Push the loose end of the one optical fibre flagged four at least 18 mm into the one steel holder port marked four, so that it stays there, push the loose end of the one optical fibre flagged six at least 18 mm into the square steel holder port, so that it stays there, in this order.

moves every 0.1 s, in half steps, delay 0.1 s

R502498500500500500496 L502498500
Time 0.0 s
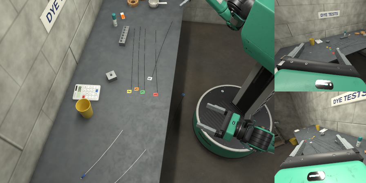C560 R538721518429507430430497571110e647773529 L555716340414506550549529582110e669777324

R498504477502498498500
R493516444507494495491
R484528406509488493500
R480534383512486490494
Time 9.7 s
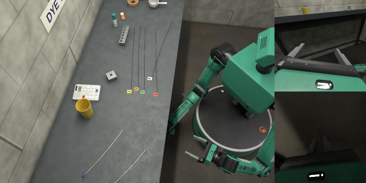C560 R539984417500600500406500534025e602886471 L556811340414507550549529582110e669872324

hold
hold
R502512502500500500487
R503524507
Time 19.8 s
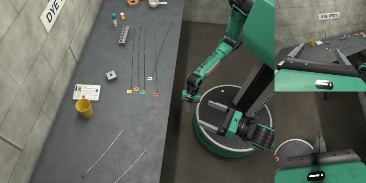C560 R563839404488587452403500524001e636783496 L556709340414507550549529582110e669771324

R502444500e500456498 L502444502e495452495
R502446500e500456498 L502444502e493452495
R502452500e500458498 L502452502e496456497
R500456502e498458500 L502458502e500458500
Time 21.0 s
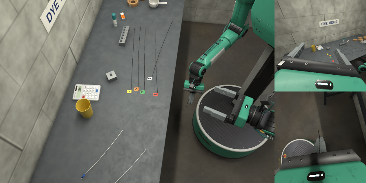C560 R563811404488587452403500524001e636756496 L556682340414507550549529582110e669743323

hold
hold
hold
hold
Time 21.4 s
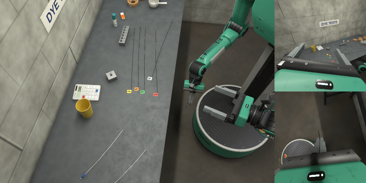C560 R563811404488587452403500524001e636754496 L556681340414507550549529582110e669743324

hold
R499462492496500501500
R495426483489500502500
R492392474485500504500e497502493
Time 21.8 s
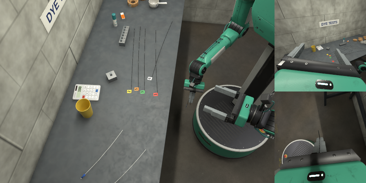C560 R563804403487585449403500524001e637754496 L556681340414507550549529582110e669743324

R491376470485500504500e489504490
R489366468483500503500e485506481
R489364468483500503500e482508473
R486368473483502505500e477510468
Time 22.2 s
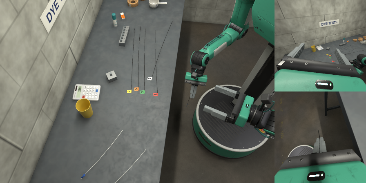C560 R561781397485579441403500524001e635755494 L556681340414507550549529582110e669742324

R480370483483504505500e473508465
R463384516487516504500e488506460
R443400552491530503500e509502445
R430420582496538501500e524500427
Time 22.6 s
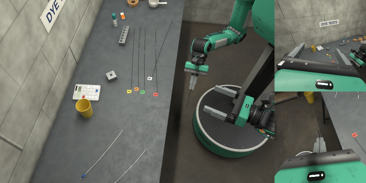C560 R553753399475572435406500535001e633757484 L556681340414507550549529582110e669743324

R424432595498542502500e511500431
R424440599500544500500e483504455
R421442603500546500500e460506473
R420444609500548500500e457502451
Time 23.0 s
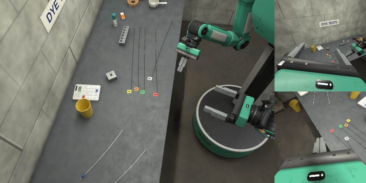C560 R539741416459571443419500558001e633757475 L556681340414506550549529582110e669743324

R427452614502548500500e458500445
R444470623503548496500e464500470
R457488633503548494500e472502500
R463500642503548494500e478500482
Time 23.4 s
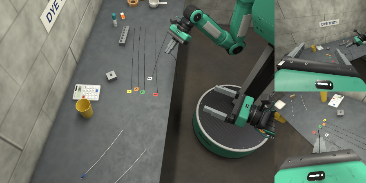C560 R526733440444572459443501582001e625757467 L556681339414507550549529582110e669742324

R469506643505548493500e478498474
R474510640506546491500e471500489
R474510642506548491500e458498483
R475512644505548493500e446496471
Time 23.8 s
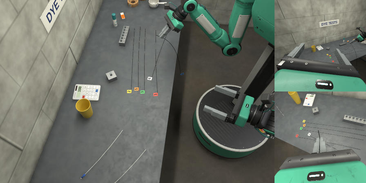C560 R520734468438576481472502596001e620757465 L556681340414507550549529582110e669742324

R474516640504546490500e431492461
R462530628505542483500e405482450
R446550609502536474500e378466438
R433574580500526464500e365452434
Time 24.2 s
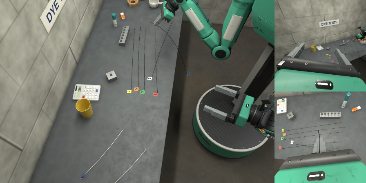C560 R511740498445583502506501600001e599753454 L556681340414507550549529582110e669743324

R424588555499516457500e362440440
R420594542497510455500e360428452
R421594536497508455500e370428477
R426598533497508455500e384432506
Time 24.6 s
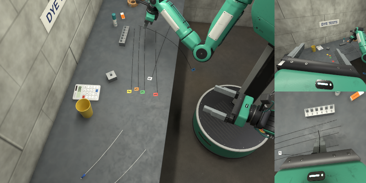C560 R497757506469595503514502599001e578744445 L555681340414507550549529582110e669743324

R435596526497506457500e407450536
R453576517497502465500
R472552510498500475500
R487530504
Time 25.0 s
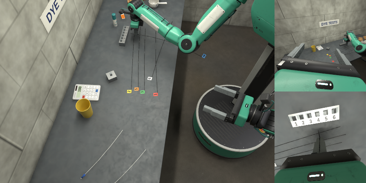C560 R484776511499600500518500598001e557732452 L555681340414507550549529582110e669743324

R494514501
R498504500
hold
R502500500
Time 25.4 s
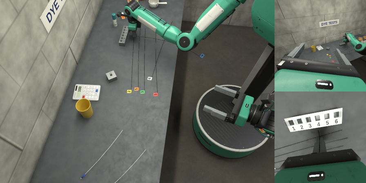C560 R483778511500600500518500598001e556732454 L556681340414507550549529582110e669743324

hold
hold
hold
hold
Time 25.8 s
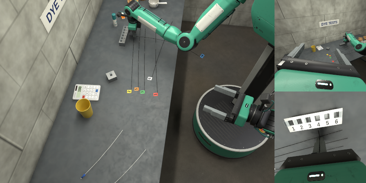C560 R483778511500600500518500598001e556732454 L555681340414507550549529582110e669743324

hold
R504496501
R504494501
hold
hold
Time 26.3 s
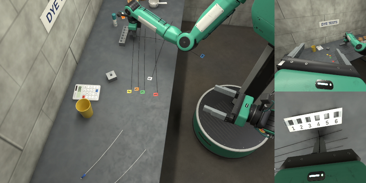C560 R483778511500600500518500598001e556732453 L555681340414507550549529582110e669743324

hold
hold
hold
hold
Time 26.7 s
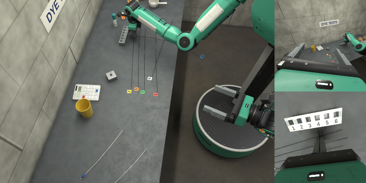C560 R483778511500600500518500598001e556732453 L555681340414507550549529582110e669743324

hold
hold
R499496504500504500500
R497494508500506500500
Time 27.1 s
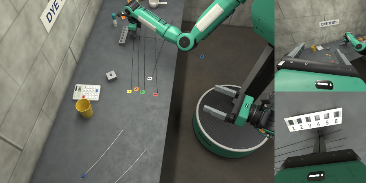C560 R483778511500600500518500598001e556732453 L555681340414507550549529582110e669743324

R495494507
R493496505
hold
R498496502
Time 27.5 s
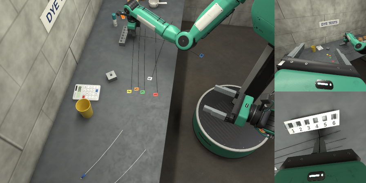C560 R482778512500600500520500598001e555731455 L555681340414507550549529582110e669743324

hold
R500496500
hold
hold
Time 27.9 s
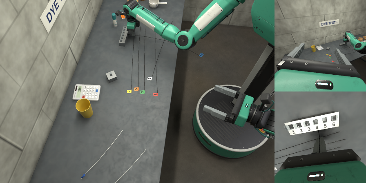C560 R481777513500600500520500598001e554731455 L555681340414507550549529582110e669743324

R502498500
hold
hold
hold
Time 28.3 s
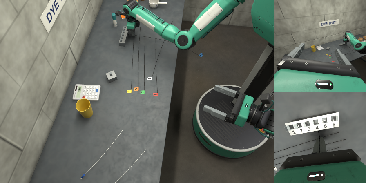C560 R481777513500600500520500598001e554731455 L555681340414507550549529582110e669743324

hold
hold
hold
hold
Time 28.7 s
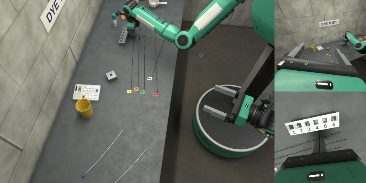C560 R481777513500600500520500598001e554731455 L555681340414507550549529582110e669743324

hold
hold
hold
hold
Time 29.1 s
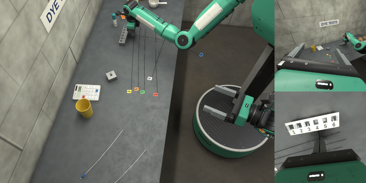C560 R481777513500600500520500598001e554731455 L555681340414507550549529582110e669743324

hold
hold
hold
hold
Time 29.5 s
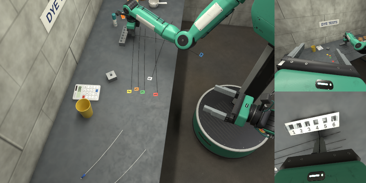C560 R481777513500600500520500598001e554731455 L555681340414507550549529582110e669743324

hold
hold
R500498500
R498496500
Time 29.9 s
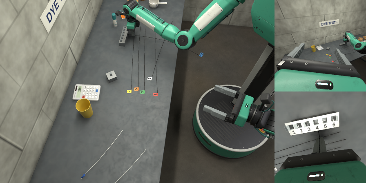C560 R481778513500600500520500598001e554731455 L555681340414507550549529582110e669743324

R498496502
hold
hold
R502498500
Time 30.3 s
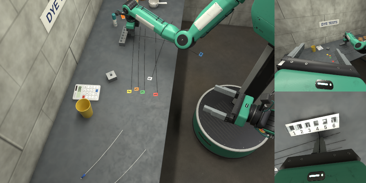C560 R480777513500600500520500598001e554731455 L555681340414507550549529582110e669743324

hold
hold
hold
hold
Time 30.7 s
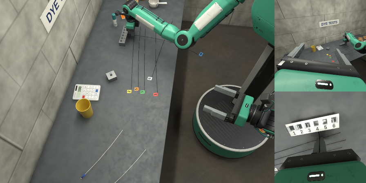C560 R480778513500600500520500598001e554731456 L555681340414507550549529582110e669743324

hold
hold
hold
hold
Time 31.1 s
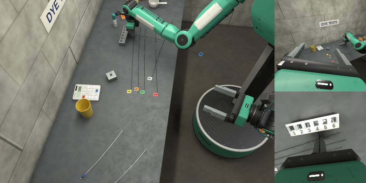C560 R480777513500600500520500598001e554731456 L555681340414507550549529582110e669743324

hold
hold
hold
R498496500
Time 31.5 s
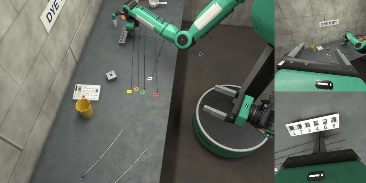C560 R480777513500600500520500598001e554731456 L555681340414507550549529582110e669743324

R494496501
R491498503
R491498503
R492498501
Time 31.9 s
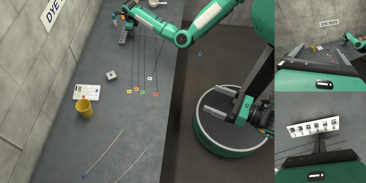C560 R479777513500600500520500598001e553730456 L555681340414507550549529582110e669743324

R492498501
R492498501
R494496501
R496496501
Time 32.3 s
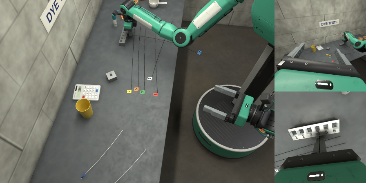C560 R476778513500600500520500598001e551729457 L555681340414507550549529582110e669743324

hold
hold
hold
hold
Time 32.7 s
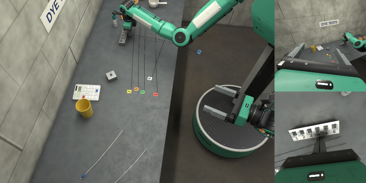C560 R476777514500600500520500598001e551728458 L556681340414507550549529582110e669743324

R500498500500500500513
hold
hold
hold
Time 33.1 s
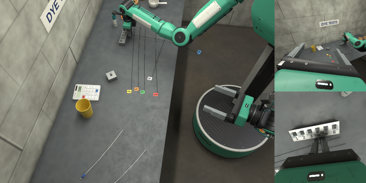C560 R475777514500600500520500598014e550728458 L555681340414507550549529582110e669743324

R504490501
R504480501
R502478498500500500503
R502486498
hold
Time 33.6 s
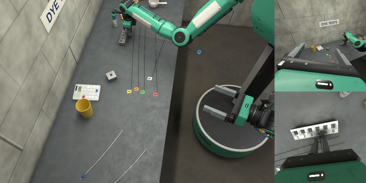C560 R476775514500600500520500598017e550728458 L555681340414507550549529582110e669743324

hold
hold
hold
hold
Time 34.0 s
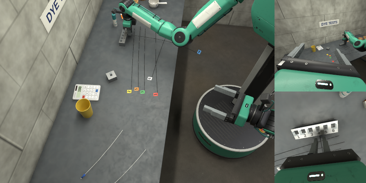C560 R476774514500600500520500598017e550728458 L555681340414507550549529582110e669743324

Re505506509
Re511516520
Re516522529
R505486495501496504507e518520517
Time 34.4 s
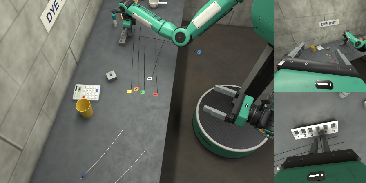C560 R476774514500600500520500598017e552731461 L555681340414507550549529582110e669743324

R509462483503490509500e522516491
R514450464505480517500
R521454443510470528500
R527464431513462532500
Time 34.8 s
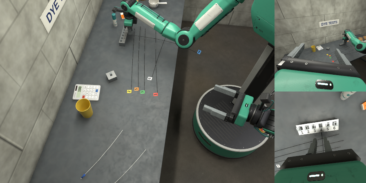C560 R477769510494600502513499599024e556734458 L555681340414507550549529582110e669743324

R528466427513460534500
R526468427513460534500e588536453
R526468427513460534500e591534462
R526468427513458534500e592532468
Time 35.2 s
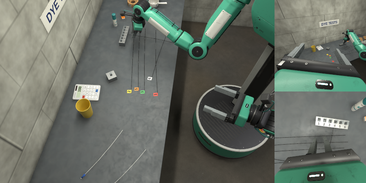C560 R482761494466594506484487598024e578743445 L556681340414507550549529582110e669742324

R526466425513458534500e592526472
R528474423512458528500e592530496
R535488418512456516500e583532525
R540508415512454498500e560526528
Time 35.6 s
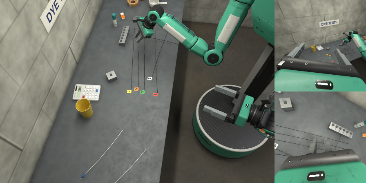C560 R487755480447585502463474589024e593748442 L556681340414507550549529582110e669742324

R543526420513456482500e528512515
R542536424513458470500e505504505
R542540426514458466500e495500503
R544538428514458464500e491498503
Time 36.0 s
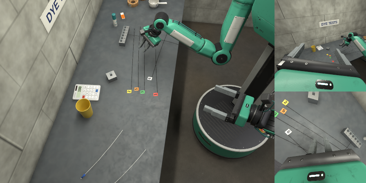C560 R495759463455589495435472571024e601751446 L556681340414507550549529582110e669743324

R545538430512460463500e489498502
R545536432512460465500
R543536430514460466500
R538532439513464470500
